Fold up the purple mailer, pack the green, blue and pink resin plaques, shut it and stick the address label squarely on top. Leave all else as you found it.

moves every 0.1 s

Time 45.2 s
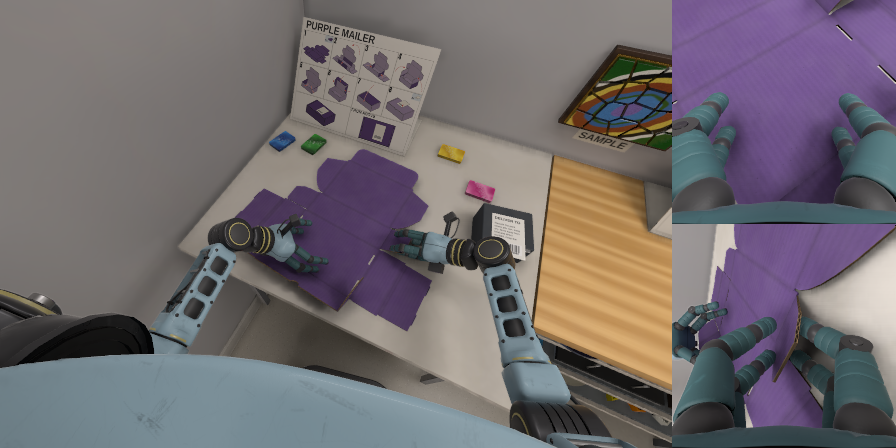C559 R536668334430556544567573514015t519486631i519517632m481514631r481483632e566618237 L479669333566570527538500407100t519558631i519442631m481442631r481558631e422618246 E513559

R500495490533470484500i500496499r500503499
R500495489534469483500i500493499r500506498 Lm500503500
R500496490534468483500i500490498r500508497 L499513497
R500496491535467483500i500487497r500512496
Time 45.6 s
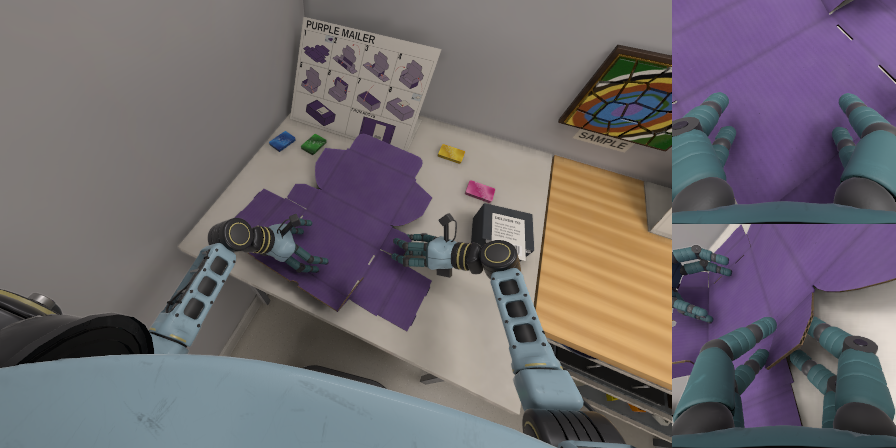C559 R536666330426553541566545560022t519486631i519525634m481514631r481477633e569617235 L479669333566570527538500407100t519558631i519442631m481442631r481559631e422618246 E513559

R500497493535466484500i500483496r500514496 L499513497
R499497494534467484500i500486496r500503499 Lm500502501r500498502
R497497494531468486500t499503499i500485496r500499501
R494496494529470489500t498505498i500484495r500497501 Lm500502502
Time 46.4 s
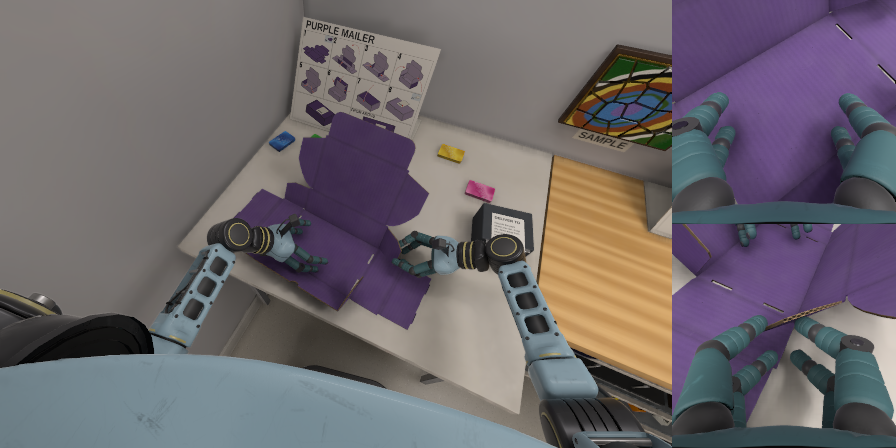C559 R535666325419553525514476596024t519477634i519517632m481514631r481486631e574615238 L478668333565571527539500408100t519558631i519442631m481441631r481558631e422618245 E513559

R489500495520476498500t498516494i500482494
R489500496519477499500t498518493
R493503497513484499500t500505498 Lm500504502
R497502500505493500500t501497502i500502501 Lm500505502
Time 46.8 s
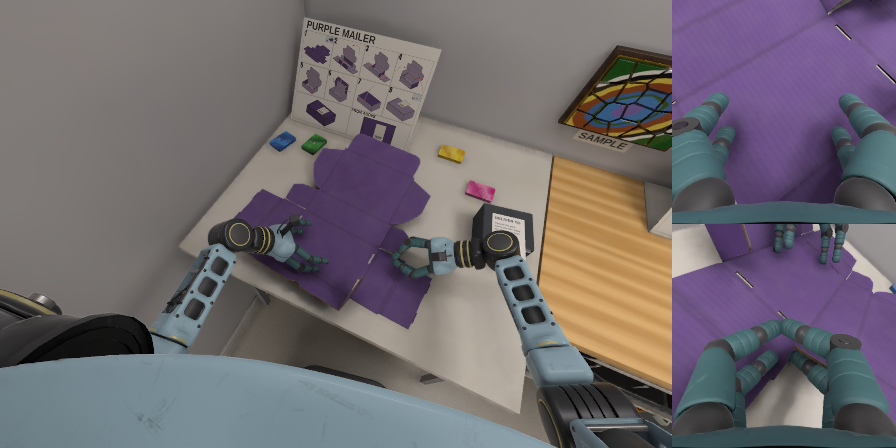C559 R533666323415550515490455589000t517491629i519504628m481514631r481486631e575614243 L479669333566570528539500408100t519558631i519442631m481441631r481558631e423618246 E513559

R501500502493507501500t501495502i500508503
R503498504482518502500t501496502i500510503 Lm500505501
R504497504474526503500
R504496505471529504500
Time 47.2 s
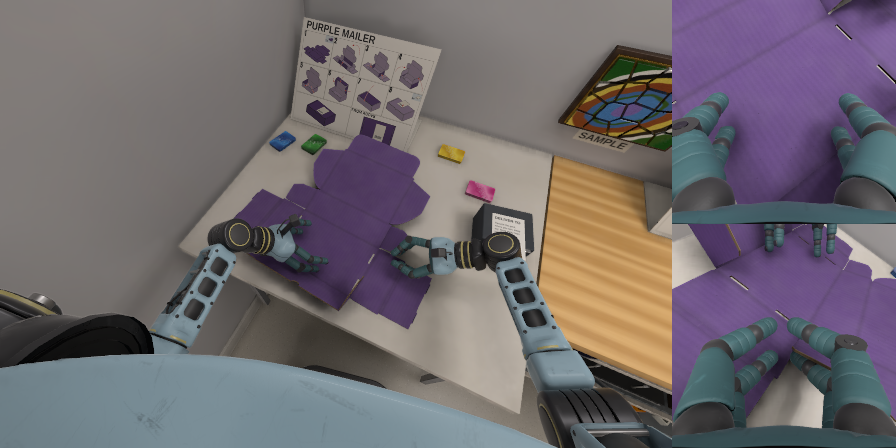C559 R534665323416551520503469595009t519486631i519512630m481514631r481486631e574614240 L479669333566570528539500408100t519558631i519442631m481441631r481558631e423618246 E513559

R503497506468531507500
R502498507466533511500i500501501
R501499508465535513500 Lm500506502
R500499508466534513500
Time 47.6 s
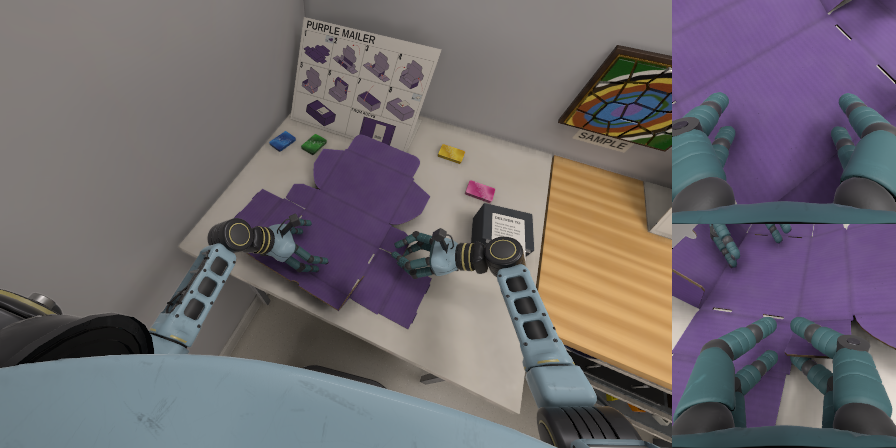C559 R535664325421553530540507591012t519486631i519514631m481514631r481486631e573616236 L479669333566570528539500408100t519558631i519442631m481441631r481558631e423618246 E513559

R500500506476525510500
Lr500499500
R500500502495505502500
hold
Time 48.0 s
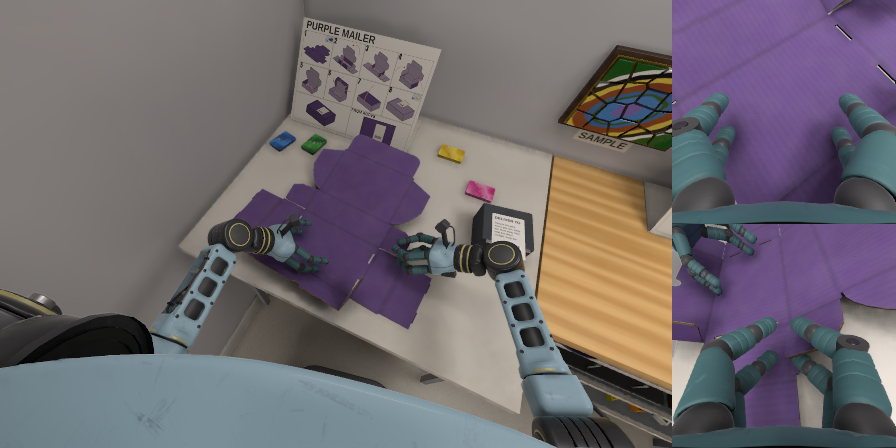C559 R535664327423553536557529577012t519486631i519514631m481514631r481486631e571617233 L479669333565570528539500408100t519558631i519442631m481441631r481558631e423618246 E513559

hold
R499501502 Lm500507502r500499501
R492496502507499496500
R480487502518496490500
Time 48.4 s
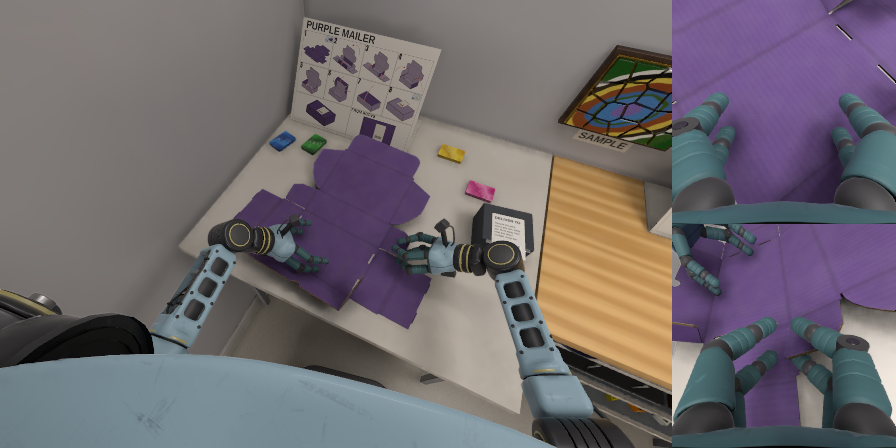C559 R534663327424553538557526578012t519486631i519514631m481514631r481486631e571617233 L479669333565570528539500408100t519558631i519442631m481441631r481558631e423618245 E513559

R466480506524494487500
R457477515521493489500
R456483530513494493500 Lm500508502
R463492547 Lr500499502
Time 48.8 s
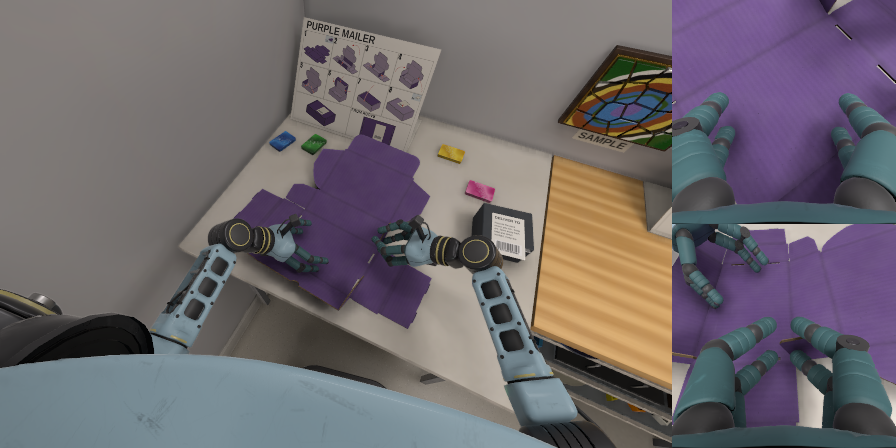C559 R521657333428553544553501585012t519486631i519514631m481514631r481486631e568618232 L479669333566570528539500408100t519558631i519442631m481441631r481558631e423618246 E513559

R471506554
R478520551
R484524536 Lr500499501
R490519520
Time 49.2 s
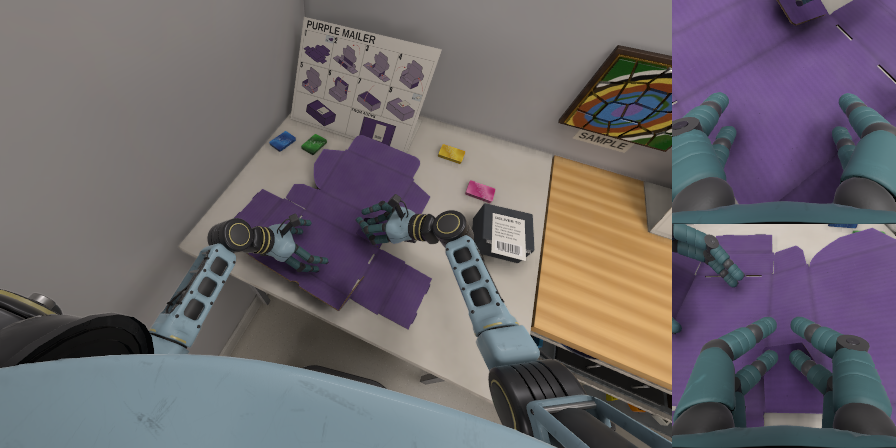C559 R514662347427553544552501586012t519486631i519514631m481513631r481486631e561615249 L479669333566570528539500408100t519558631i519442631m481442631r481559631e423618245 E513559

R502502501m500502501
R515481483
R528472471499501500500 Lr500498501
R537478469497502502500
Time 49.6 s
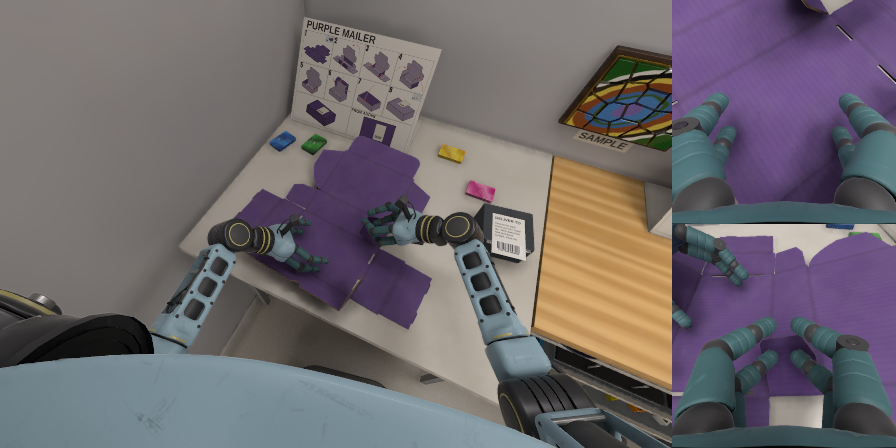C559 R519657342428553544553500585012t519486631i519514631m481514631r481486631e563616245 L479669333566570528539500408100t519558631i519442631m481442631r481559631e423618245 E513559

R542488472495503503500m500501500
R544496476494504504500m500500499
R537499481494504504500 Lr500498500
R523500488m500499500
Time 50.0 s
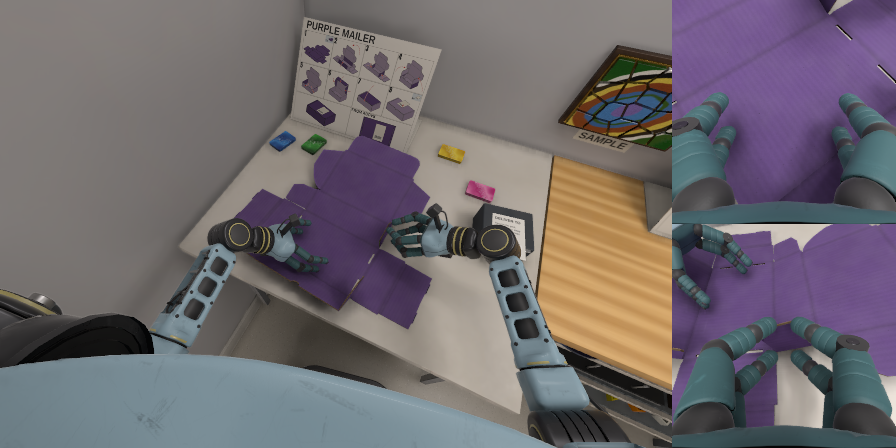C559 R532654334428553544556508582012t519486631i519514631m481514631r481486631e571617235 L479669333566570528539500408100t519558631i519442631m481442631r481558631e423618246 E513559

hold
Lr500498501
hold
hold
hold
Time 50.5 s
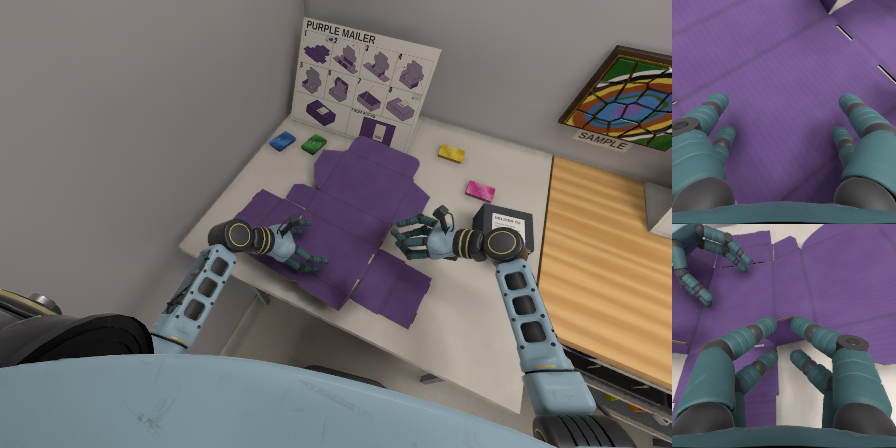C559 R534654333428553544557509582012t519486631i519514631m481514631r481486631e572617234 L479669333565570528539500408100t519558631i519442631m481441631r481558631e423618245 E513559

R500501502 Lm500508502
hold
R501502502 Lm500509502
Lr500497502
hold
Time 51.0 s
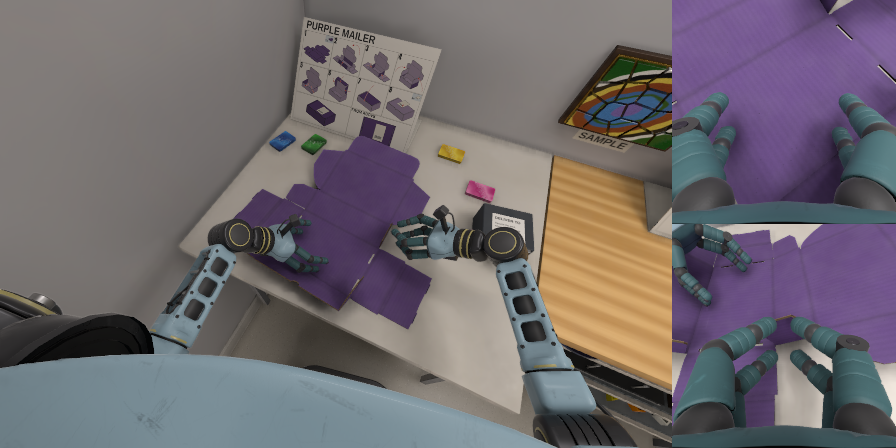C559 R534655333428553544557509582012t519486631i519514631m481514631r481486631e572617234 L479669333565570528539500408100t519558631i519442631m481442631r481559631e423618245 E513559

hold
R499499504496503503500t500495500i500506500m500506500r500494500
R499498507492506506500t500483500i500518500m500518500r500483500
R499496510489508509500t500480500i500521500m500521500r500479500
R499496510488508510500r500484500
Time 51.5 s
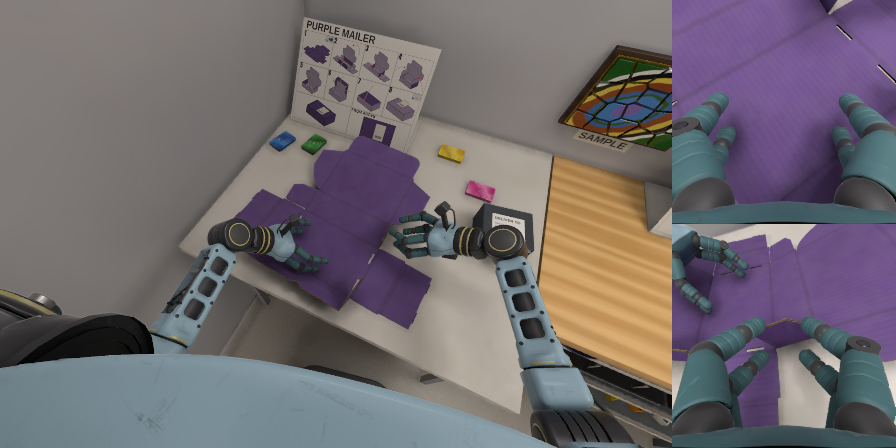C559 R534654335427552544560518578038t519472632i519527632m481527632r481473631e571617235 L479669333566570528539500408100t519558631i519442631m481442631r481558631e423618246 E513559

R499496510488508510500
R499497510487509510500
R499497510487509510500t500499500
R499497510487509510500 Lr500496501
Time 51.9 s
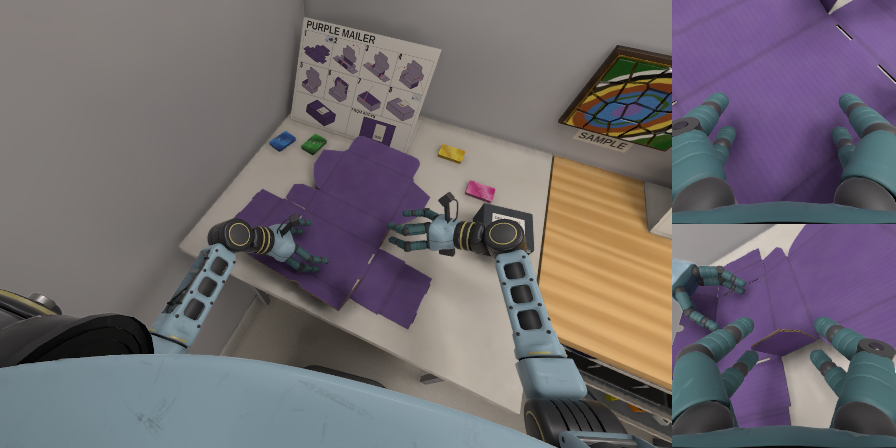C559 R534652338425550544564536568054t519465631i519535631m481535631r481465631e570616238 L479669333566570528539500408100t519558631i519442631m481442631r481559631e423618245 E513559

R499496511488509510500
R499497510488509510500
R499496510488509510500
R499496510487509509500
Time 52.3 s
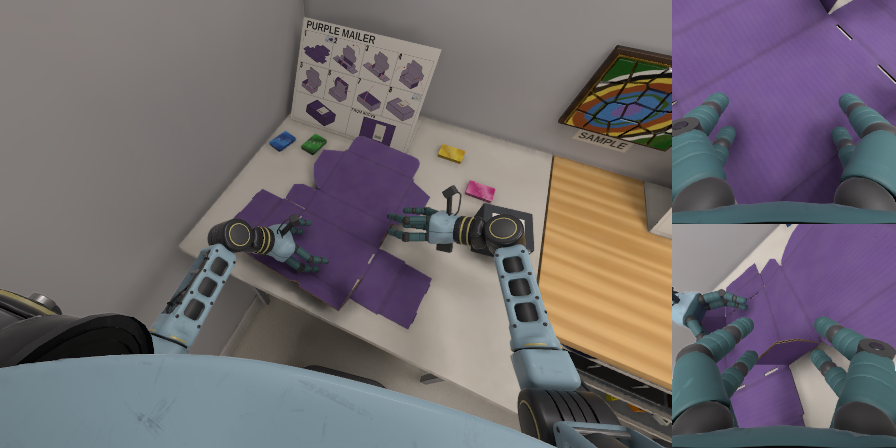C559 R534651341424547545565552555054t519465631i519535631m481535631r481465631e568616241 L479669333565570528539500408100t519558631i519442631m481442631r481558631e423618245 E513559

R499496510487509509500
R499497510487508510500
R499497510488509510500
R497497511489508509500 Lm500510502
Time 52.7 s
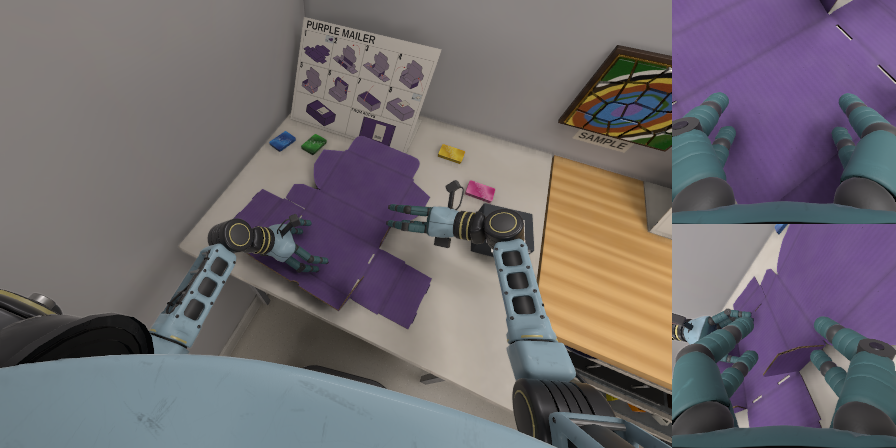C559 R534650344423545546563567540054t519465631i519535631m481535631r481465631e567615244 L479669333565570528539500408100t519558631i519442631m481442631r481558631e423618245 E513559

R485499514492506506500
R473502516
R471504509
R478504499 Lr500496502
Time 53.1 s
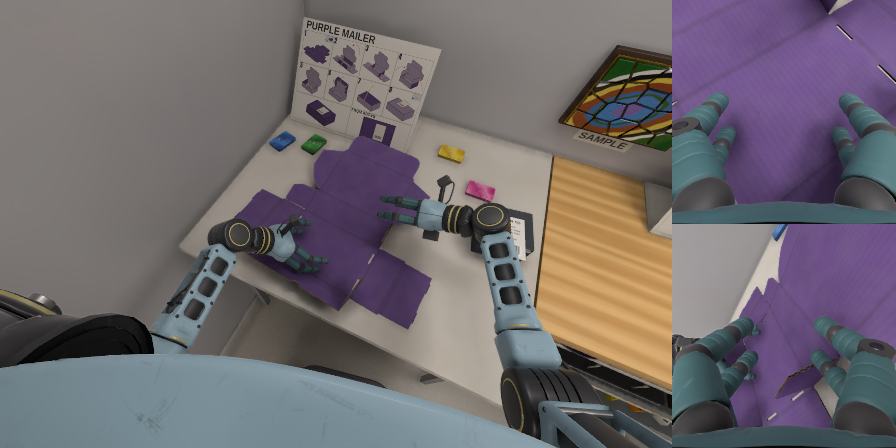C559 R527649348423544546561573532054t519465631i519535631m481535631r481465631e563615247 L479669333565570528539500408100t519558631i519442631m481442631r481559631e423618245 E513559

R484501486505497497500 Lr500495502
R486497478511494493500 Lm500509503
R484495473516491491500
R482496471517490490500
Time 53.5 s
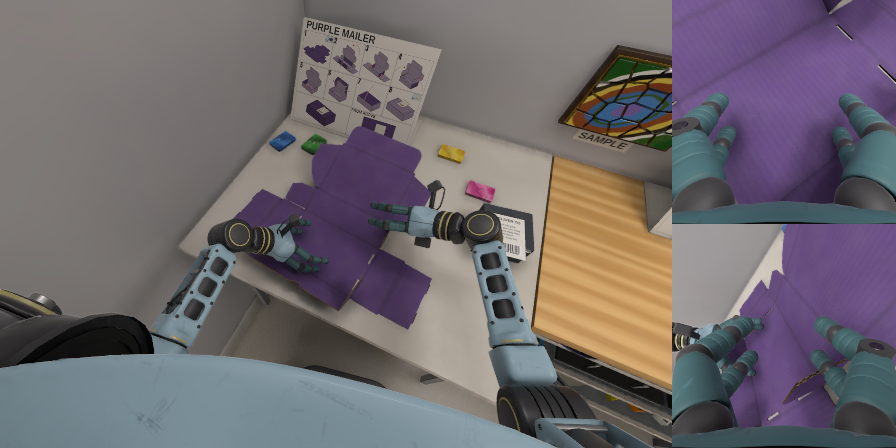C559 R522648342424544547563565542054t519465631i519535631m481535631r481465631e562617241 L479669333565570528539500408100t519558631i519442631m481442631r481558631e423618245 E513559

R481500470517490490500
R481504471517489490500m500501500
R482508471517489490500 Lm500510502
R483511471516489490500
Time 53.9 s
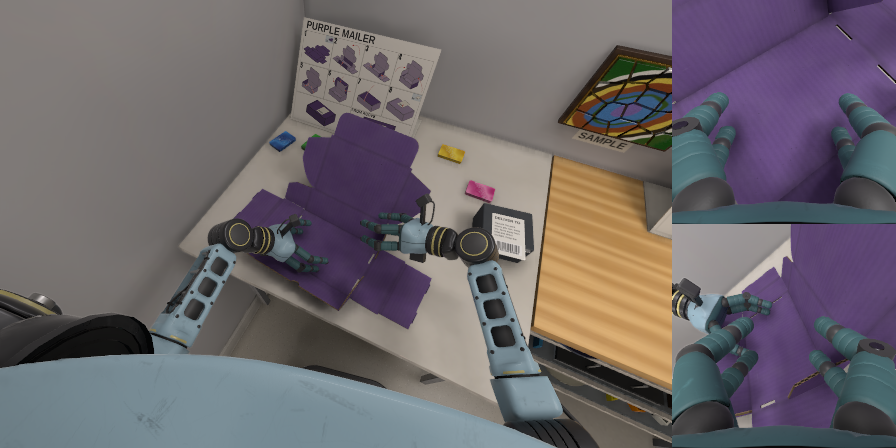C559 R517648333424544547565546561054t519465631i519535631m481534631r481465631e563619231 L479669333566570528539500408100t519558631i519442631m481441631r481558631e423618246 E513559

R484515472516490490500m500503500
R485518474516490490500 Lm500511502
R486520476514491492500m500505501
R488519481510493494500m500507501
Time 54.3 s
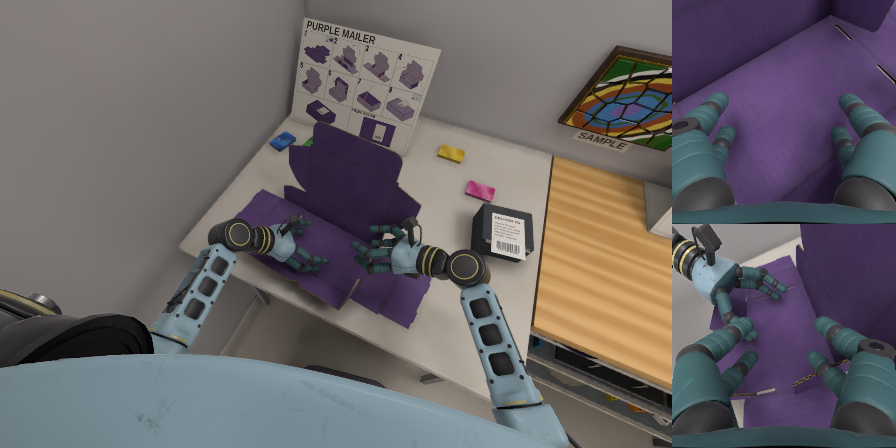C559 R512651324424544548562525575054t519465631i519535631m481531630r481465631e563619223 L479669334566570528539500408100t519558631i519442631m481441631r481558631e423618246 E513559

R496509494502497499500m500509501
R504496511494502505500m500510501
R513487527484507510500m500511501
R519484538478512514500m500511501 Lm500512503
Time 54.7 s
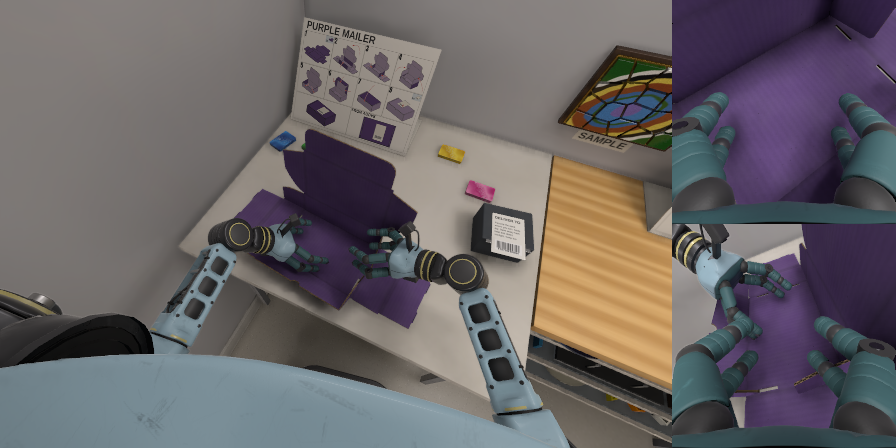C559 R512651324424544547561527574054t519465631i519535631m481533631r481465631e563619223 L479669334566570528539500408100t519558631i519442631m481441631r481558631e423618246 E513559

R522488543474514516500m500511501
R524492545474515517500
R522496542477513515500
R521497535482510511500m500504500 Lm500512502
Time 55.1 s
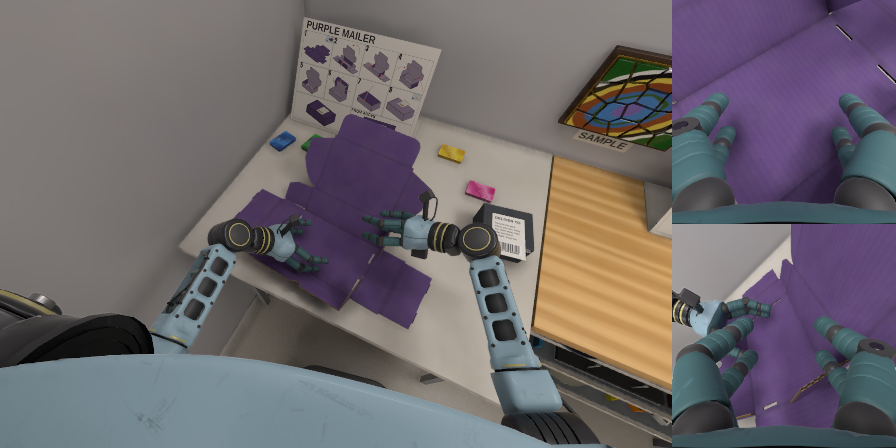C559 R520647337423544547564556552054t519465631i519535631m481541631r481465631e563618236 L479669333566570528539500408100t519558631i519442631m481442631r481558631e423618245 E513559

R527492516489506507500m500501500
R533487497m500495500 Lr500495501
R528487490m500493500
R516493492
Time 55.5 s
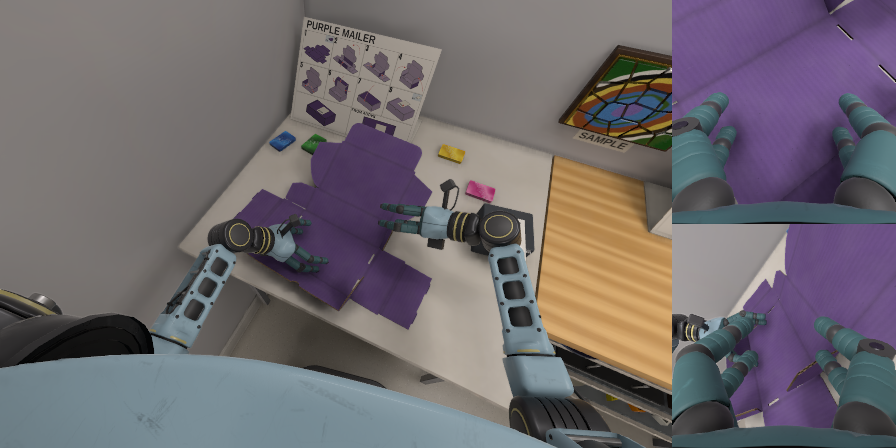C559 R529643339423544547563565543054t519465631i519535631m481539632r481465631e566617238 L479669333565570528539500408100t519558631i519442631m481442631r481559631e423618245 E513559

hold
Lm500512503
hold
Lr500494502
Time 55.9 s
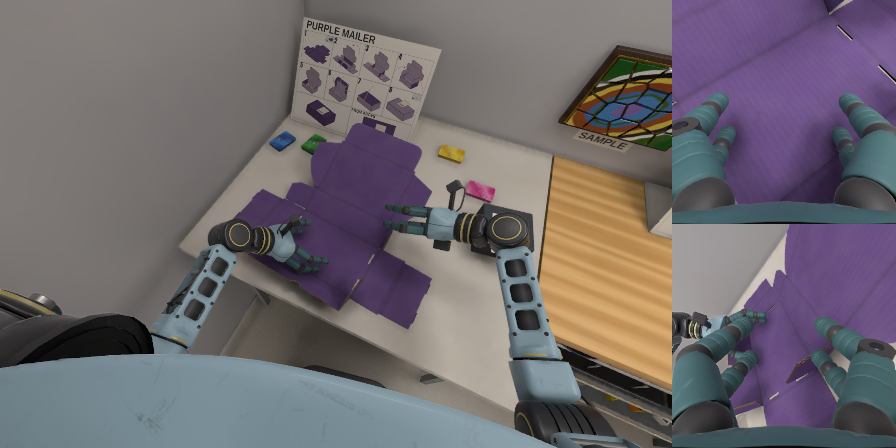C559 R530643339423544547563565543054t519465631i519535631m481536631r481465631e567617237 L479669333565570528539500408100t519558631i519442631m481442631r481558631e423618245 E513559

R499500502e509498500
Re529493500
Re547485501
R499501501e555479504
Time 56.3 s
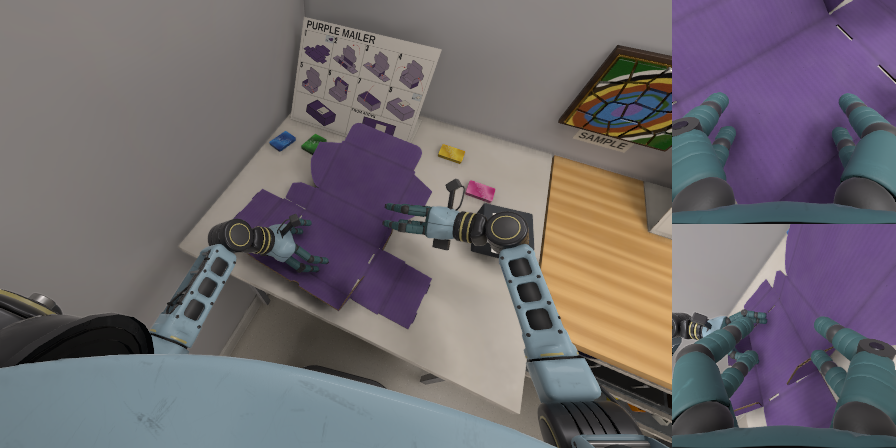C559 R530642339423544547563564543054t519465631i519535631m481536631r481465631e574615237 L479669333565570528539500408100t519558631i519442631m481442631r481558631e423618245 E513559

Re555473508
R500502500e551470511 Lm500513503r500494503
Re545467514
Re539466517
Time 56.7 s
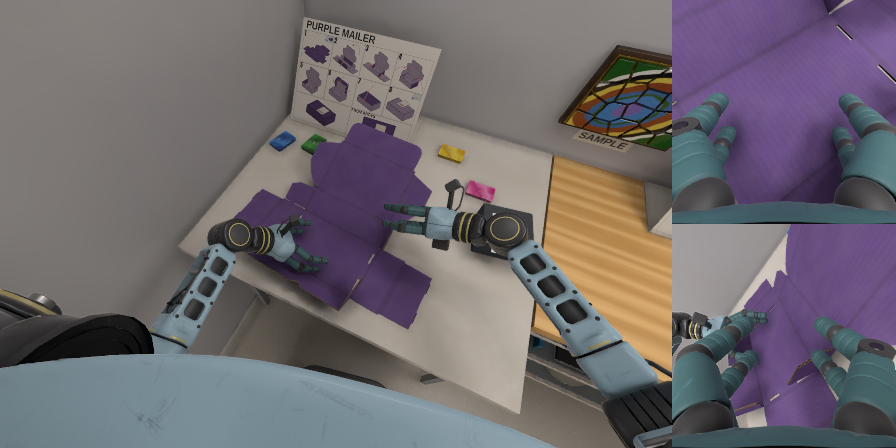C559 R530642339423544547563564543054t519465631i519535631m481536631r481465631e591606241 L479668333566570528539500408100t519558631i519442631m481442631r481559631e423618245 E513559

Re533465519
R500502498499500498500t500506500i500494500m500494500r500506500e529465518 Lr500493502
R496505485500498489500t500512500i500488500m500488500r500512500e529462513
R490509469502496478500t500512500i500488500m500488500r500512500
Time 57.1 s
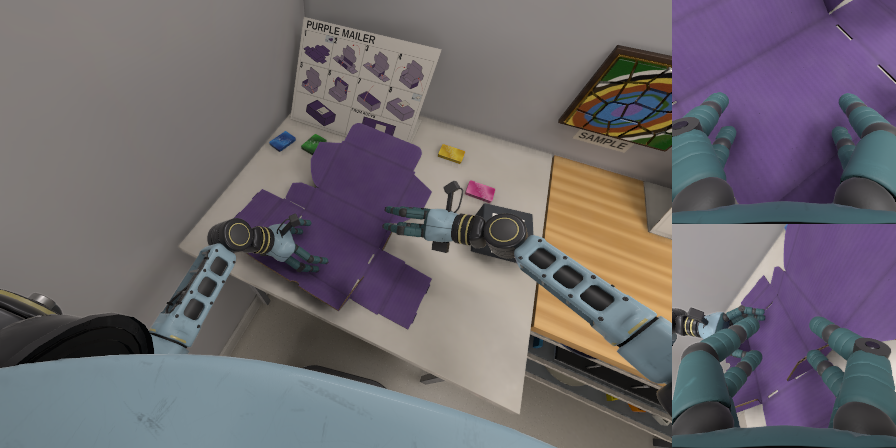C559 R529643336426548546567560544040t519473631i519529632m481529632r481472631e602594246 L478669333565570528539500408100t519558631i519442631m481442631r481559631e423618245 E513559

R485511455503494471500t500512500i500487500m500487500r500512500 L501512497
R482511449504493468500t500505498i500493498m500492498r500507498 L501505497
R480510448504493467500t500515495i500478492m500478492r500522492 L501496498
R476509448505493464500t500506499i500492498m500491498r500508498 L501487498r500493501
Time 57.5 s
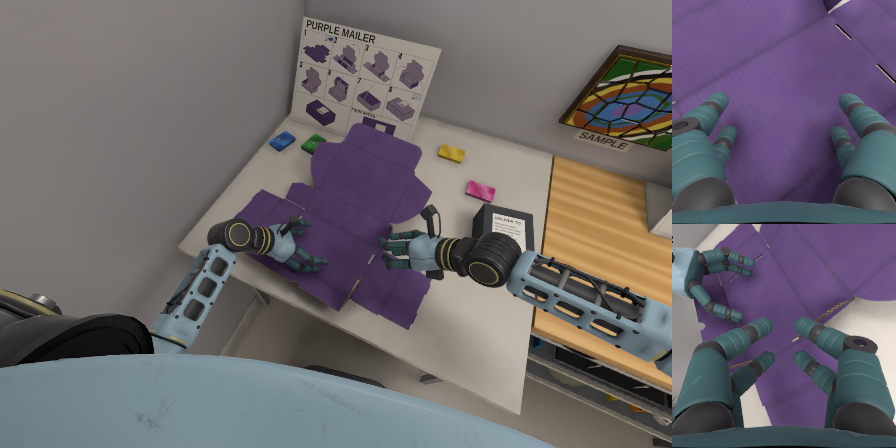C559 R524648318444570544580531552010t519486629i519513628m481513628r481487628e608585245 L479668332565571527539500408100t519558631i519442631m481446632r481556632e423618244 E513559

R468507444506492460500t500512496i500482493m500482493r500517493 L500476498
R459503441507492456500t500494503i500508504m500508504r500492504e461535520 L497471499501505501500m500499500r500502499
R450501440508492453500e439542536 L489478501501517505500m500491498r500505499
R443501447508492452500m500511504e413544546 L481487505501530508500m500490498r500506499
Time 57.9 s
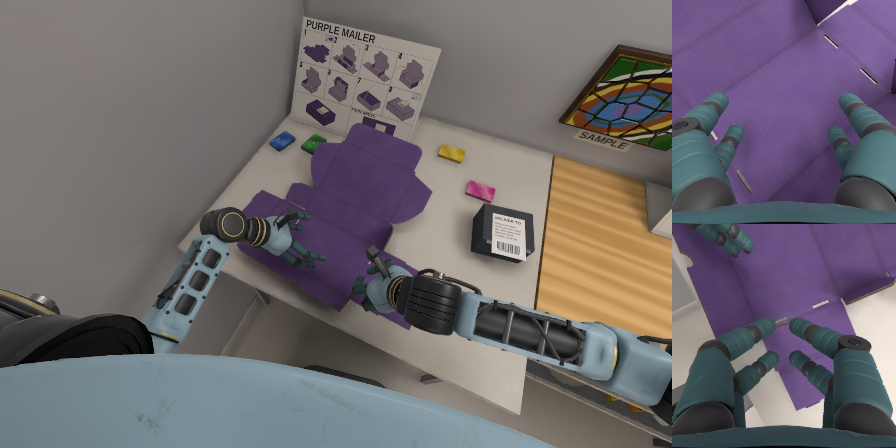C559 R511650299479586546578487561015t519484631i519515630m481515630r481485630e599595250 L477660332565573522529502404100t519558631i519442631m481448633r481555632e420617246 E513559

R436507458507492451500e388540546 L475494507500538510500m500492498r500504499
R430515472507492451500e370529538 L473495508500541511500
R427523486507492451500i500501500e361514524 L473495507500541512500
R443518496506493462500 L476495505501536510500
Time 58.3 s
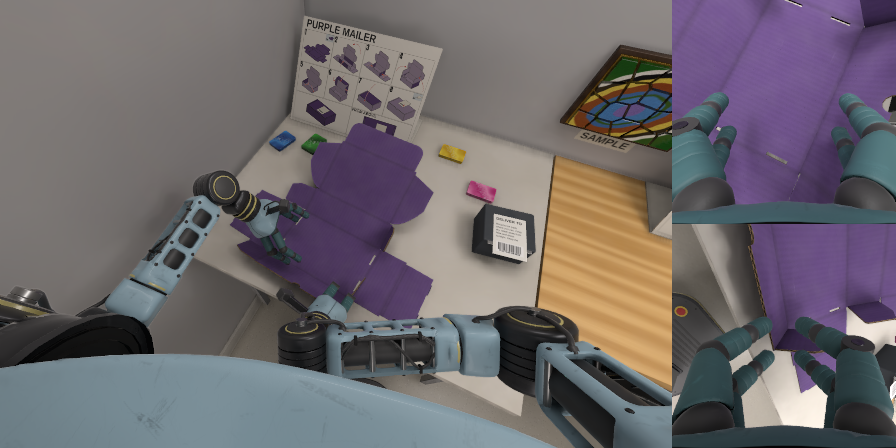C559 R491656291522582553553444564020t519482631i519518631m481518631r481482631e561606262 L469659333559581493484503401100t519558631i519442631m481442631r481558631e413613262 E513559

R467509499503496478500 L484496503500524507500
hold
hold
hold
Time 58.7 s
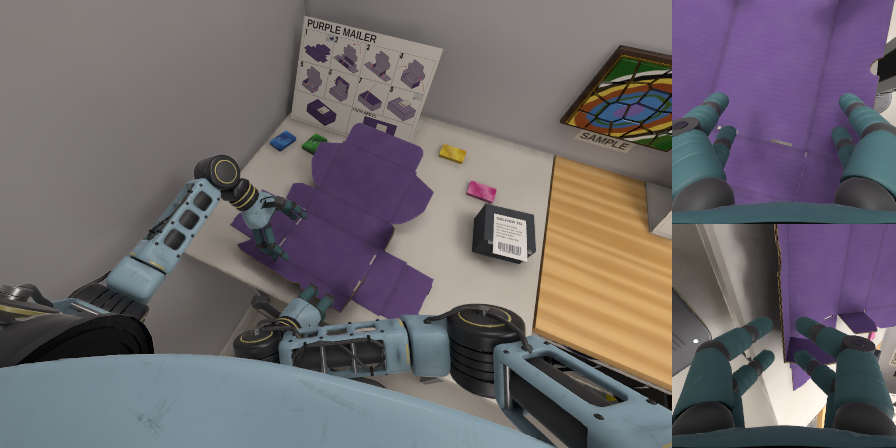C559 R486657291531577555544437564020t519482631i519518631m481518631r481482631e544605263 L466658334553583484469502405100t519558631i519442631m481442631r481558631e412610270 E513559

R500500499500500500500
hold
hold
hold
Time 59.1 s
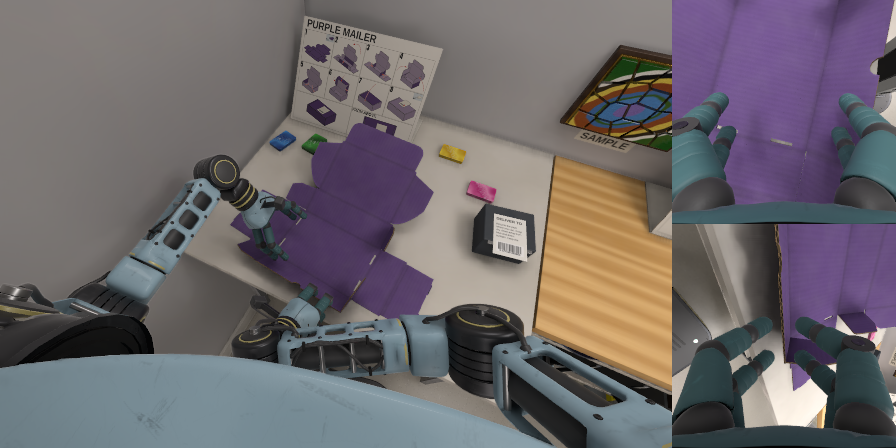C559 R485657291531577555543437564020t519482631i519518631m481518631r481482631e544605263 L466658334553583484469502405100t519558631i519442631m481442631r481558631e412610270 E513559

hold
R502500498 L502500498
R502499497 L503500498
R502499496 L503500498
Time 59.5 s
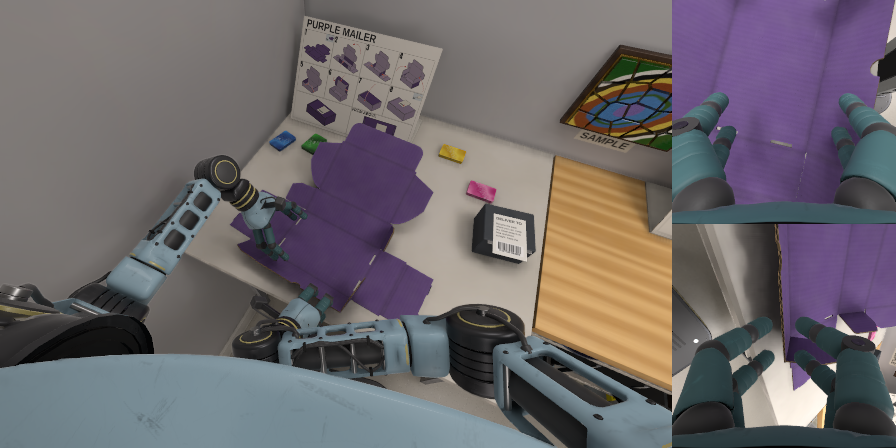C559 R486657291531577555543437564020t519482631i519518631m481518631r481482631e544605263 L466658334553583484469502405100t519558631i519442631m481442631r481558631e412610270 E513559

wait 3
R501500499
hold
R500500499501498501500
R498502501505491505500
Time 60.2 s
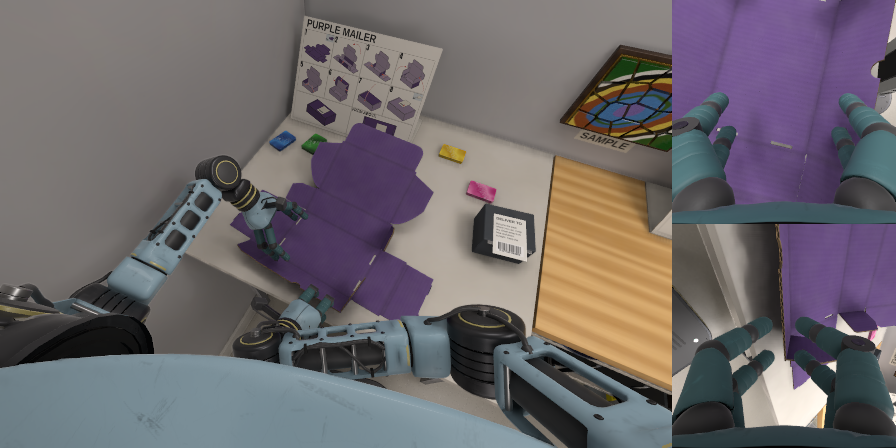C559 R486657290531577556543437564020t519482631i519518631m481518631r481482631e545606262 L467658334553583484469502405100t519558631i519442631m481442631r481558631e412610270 E513559

R496505503508484510500 L500500499501501500500
R498508505507485509500 L496501497501506502500
R503511508504491506500t500506500i500495500m500495500r500505500 L492503496501512504500
R508516513 L488504495500517505500
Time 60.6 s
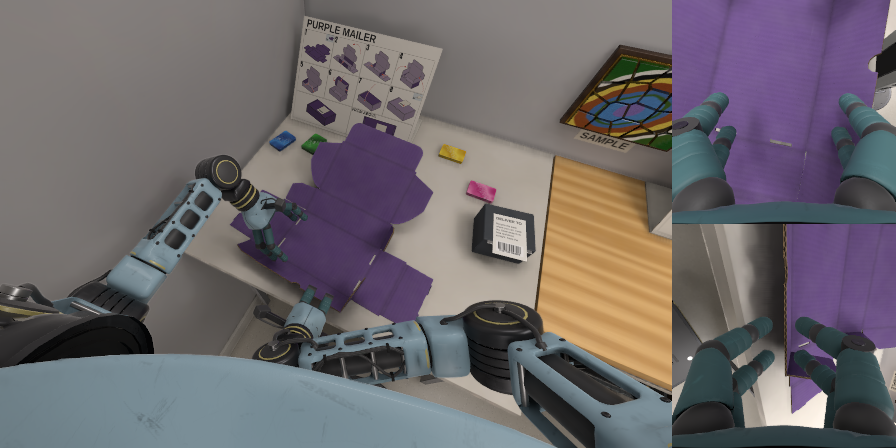C559 R485659292515575564539436566018t519483631i519517631m481517631r481483631e551605264 L465659333551584482464502407100t519558631i519442631m481442631r481558631e411610271 E513559

R510518516t500506500i500495500m500495500r500505500 L487504495500518506500
R509514513t500506500i500495500m500495500r500505500 L490503496500513504500
R505507506t500506500i500495500m500495500r500505500
Rt500506500i500495500m500495500r500505500 L499500498500503501500
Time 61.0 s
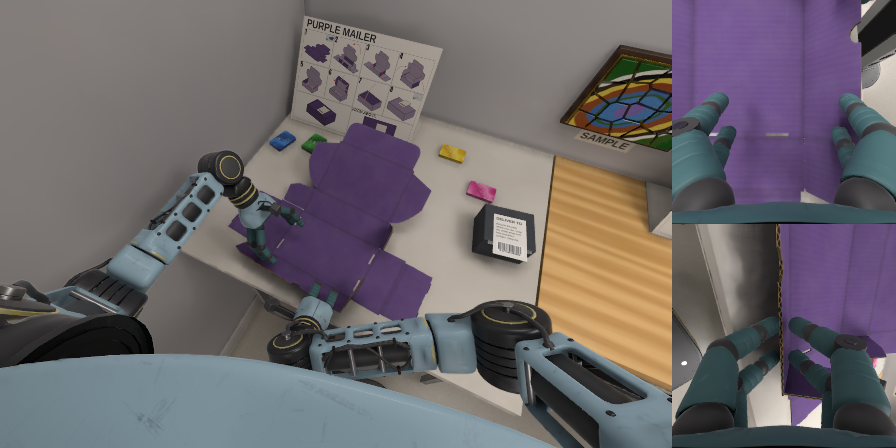C559 R487664297515575565539436566004t519491632i519511631m481511631r481489631e553605264 L462660332543586474449500414100t519558631i519442631m481442631r481558631e411608274 E513559

R503500498500499500500t500499500i500495500m500495500r500505500 L502499496500500500500
R514500493500495500500i500495500m500500499r500505500e518496504 L508499488500496500500
R528500488500491500500t500508496i500491496m500490495r500509496e535493505 L516499479500491500500
R540500484500487500500t500520490i500476485m500475485r500524485e549489505 L523500471500487500500
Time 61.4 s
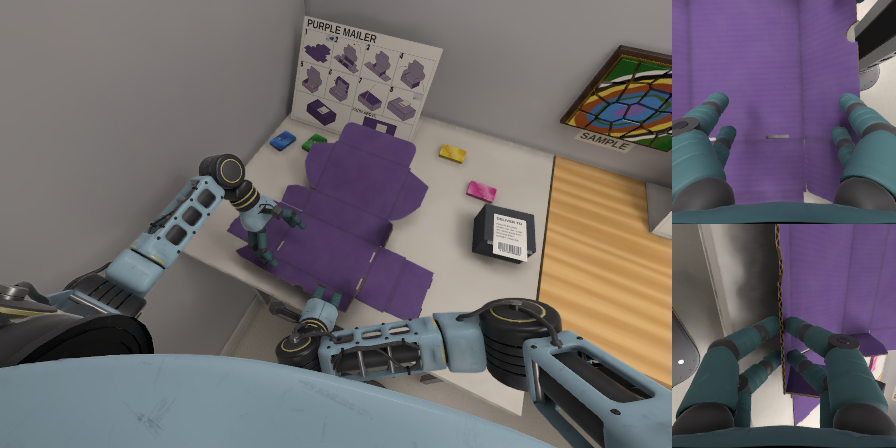C559 R491664295512575565536436567000t519491631i519507632m481510631r481493631e559604264 L464660329544586475452500412100t519558631i519442631m481442631r481558631e411609272 E513559

R544500483500486500500t500529483i500464472m500463473r500535472e553486502 L527499468501485500500
R545500484500485500500t500529481i500462468m500461469r500536469e553483500 L527499467500485500500
R543500485500486500500m500462470e552481498 L527499468500485500500
R543501486500486500500r500535470e551478496 L527500468500485500500
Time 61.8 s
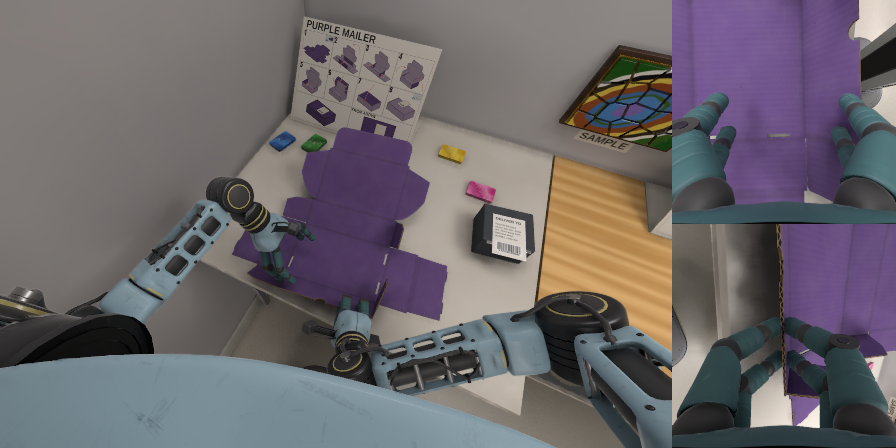C559 R504664291500575567524435572000t519494631i519506630m481508630r481495630e576600265 L472660320547587484467500405100t519558631i519442631m481442631r481558631e409612261 E513559

R541501487500486500500t500522487i500470479m500469480r500529480e547477494 L527500470500486500500
R530501491t500508497i500489495m500489495r500511495 L519499478500490500500
R516500495500495500500t500499500i500501500m500501500r500499500
Rt500497500i500503500m500503500r500497500
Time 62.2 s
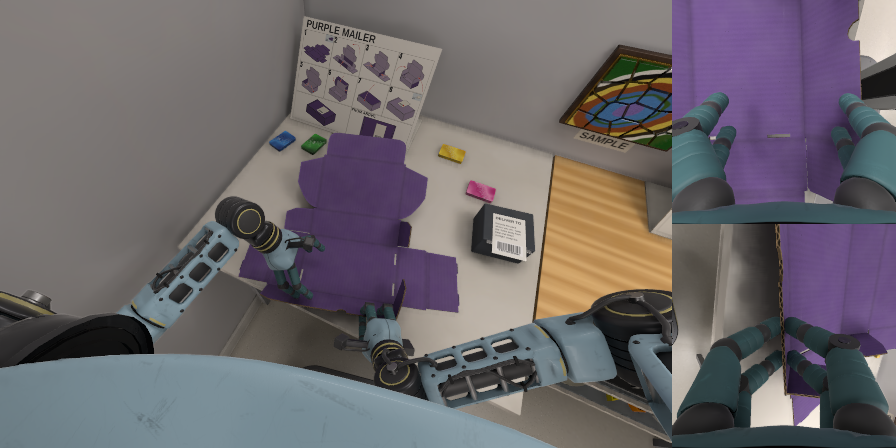C559 R515664288492575566515435575000t519493631i519507631m481509631r481494630e588593264 L479660312549587490480500402100t519558631i519442631m481442631r481558631e410614253 E513559

Rt500495500i500505500m500504500r500495500
Rt500492500i500508500m500508500r500491500
Rt500493500m500508500 L500500499
Rt500496500m500503500
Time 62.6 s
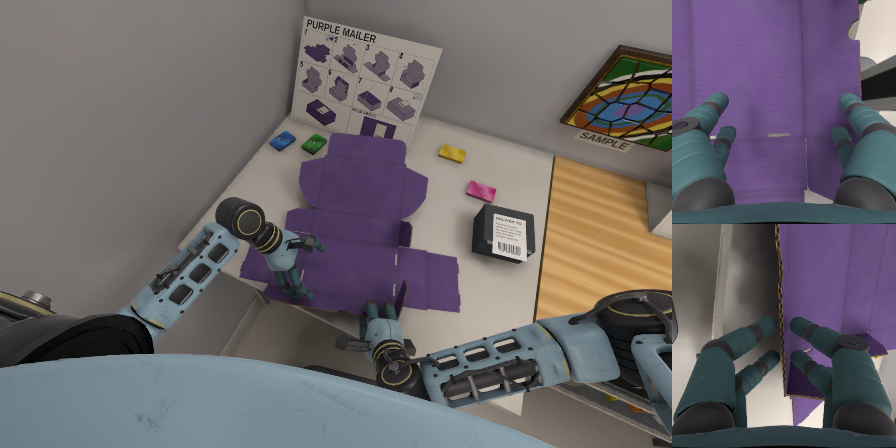C559 R515664287492575566515436575013t519485631i519514631m481516631r481487631e589593264 L479660312549587490480500402100t519558631i519442631m481442631r481558631e411614253 E513559

Ri500502500
hold
R500500499 L500499500
L501493505
R500498497 L501487511t500494500i500506500m500505500r500494500
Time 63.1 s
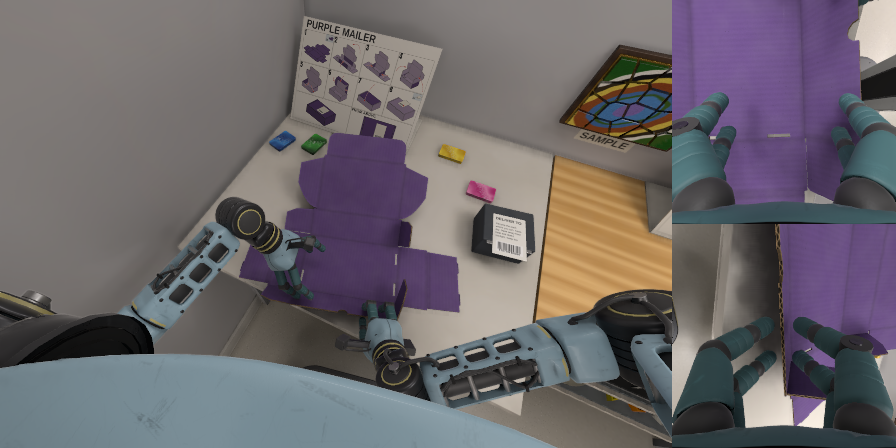C559 R515664287492575566515435575016t519484631i519516631m481516631r481484631e589593264 L479660312549587490480500402100t519558631i519442631m481442631r481558631e411614253 E513559

R498486485 L497484518500500503500t500488500i500512500m500511500r500488500
R494474475499500501500t500494500i500506500m500506501r500493501 L492485523501500507500t500489500i500512500m500511500
R489469486494499505500t500482500i500518500m500518501r500482501e505491504 L488487526501500510500t500489500i500512500m500511500r500489500
R485473509489497509500t500478500i500522500m500522500r500478500 L486488527501500511500t500489500i500512500m500511500r500489500
